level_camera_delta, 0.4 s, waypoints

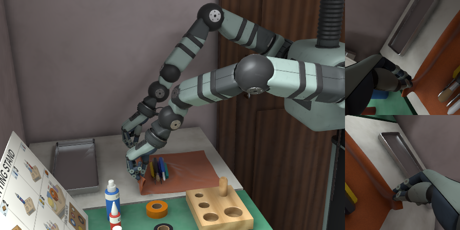R -143 581 1262, -1 100 1, -95 0 -31, 0, tips 13 34 106, 21 42 105, 6 42 107, -8 34 52. L -110 585 1075, 0 100 -1, 100 0 4, 0, tips 11 -31 106, 18 -41 105, 5 -41 106, -9 -34 52. Base. Camera 639, -1 35 94, 100 2 0

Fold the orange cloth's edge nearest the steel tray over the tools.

R518495502500501499501t502528489i496488494m498486492r500500497 L516496503501500500500t504474489i499512495m499512493r500499497 B500500500
